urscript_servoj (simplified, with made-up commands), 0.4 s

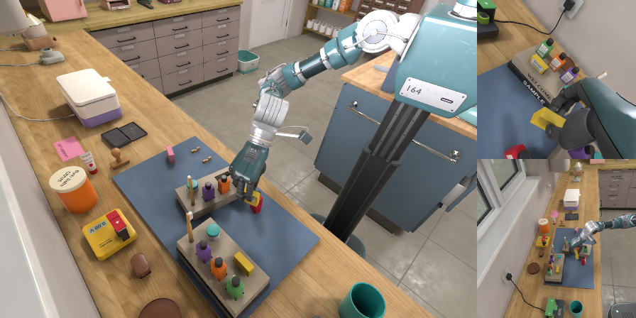R joints 11 47 -13 117 39 -74 23, 504 -241 153, 1 2 -100, 99 13 2, 14, tips 15 32 124, 24 61 125, 6 62 125, -10 43 56, -22 42 51. Torso joints 858. Camera 880 -25 696, -59 -41 -70, -61 79 6
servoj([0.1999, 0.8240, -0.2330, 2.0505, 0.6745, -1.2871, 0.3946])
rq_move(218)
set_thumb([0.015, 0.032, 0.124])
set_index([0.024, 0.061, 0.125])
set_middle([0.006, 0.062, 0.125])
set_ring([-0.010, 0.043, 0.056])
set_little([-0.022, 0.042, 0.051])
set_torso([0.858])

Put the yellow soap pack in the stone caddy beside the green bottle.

servoj([0.1348, 0.8033, -0.1658, 2.1149, 0.4949, -1.4253, 0.6668])
rq_move(254)
set_thumb([0.016, 0.046, 0.120])
set_index([0.023, 0.053, 0.122])
set_middle([0.006, 0.056, 0.123])
set_little([-0.021, 0.041, 0.051])
